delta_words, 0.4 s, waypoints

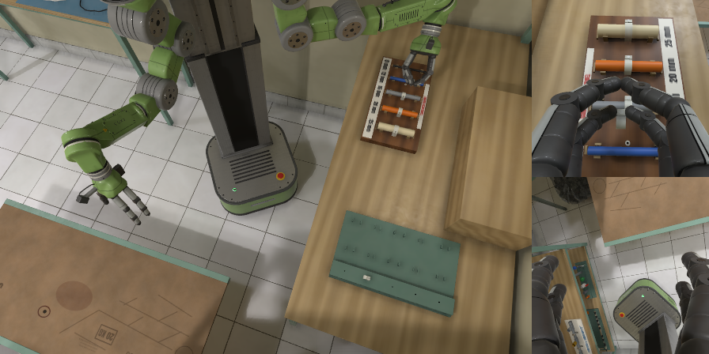R -486 955 347, 6 95 -30, -83 21 51, 126, tips 18 -74 147, 18 74 147, -18 74 147, -18 -74 147. L 441 993 791, -22 72 -66, -95 1 33, 0, tips 18 6 146, 18 -7 146, -18 -11 146, -18 13 146. Base. Camera 1094, -6 91 41, 100 7 0

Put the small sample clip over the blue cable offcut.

R left 1 away 1 tipaway 0t500500500i500500500m500500500r500500500 L left 1 up 1 tipaway 0t500498499i500504498m500506498r500495498 B445522500
